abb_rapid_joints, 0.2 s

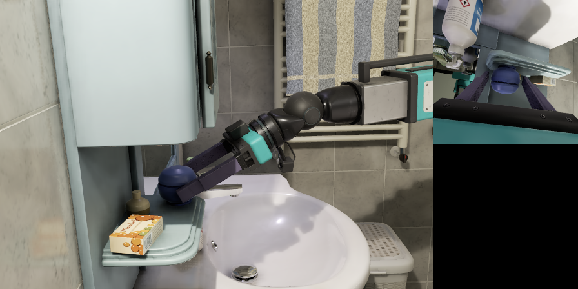R joints -63 87 79 -7 -23 8, 440 742 1053, 45 78 -44, -87 50 0, 88. Torso joints 684. Camera -202 1232 1336, 72 -65 -25, -68 -73 -4
MoveAbsJ [-63.2,86.8,79.0,-7.5,-23.3,8.3], vmax, fine, tool0;
g_MoveTo 87.6;
Set_torso [684.4];

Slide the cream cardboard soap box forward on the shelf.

MoveAbsJ [-63.2,87.0,74.3,-7.5,-23.5,8.3], vmax, fine, tool0;
